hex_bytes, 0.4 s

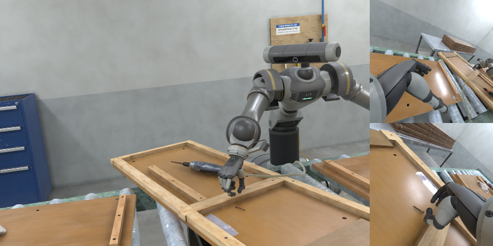R 116 463 1010, 9 99 -9, -73 1 -69, 6, tips 14 26 91, 15 53 92, 5 37 63, -8 34 56, -18 32 50. L 764 308 1381, -88 46 -10, -18 -13 98, 81, tips 13 10 103, 18 -89 104, 3 -89 105, -11 -90 102, -24 -88 86. Camera 1304, -2 22 98, 100 9 0

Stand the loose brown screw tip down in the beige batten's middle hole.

7F08109947E78067F9EB38008008008008008008008008008008008008008008008018008027FF800800000800800800800800800800800800800800800800800800
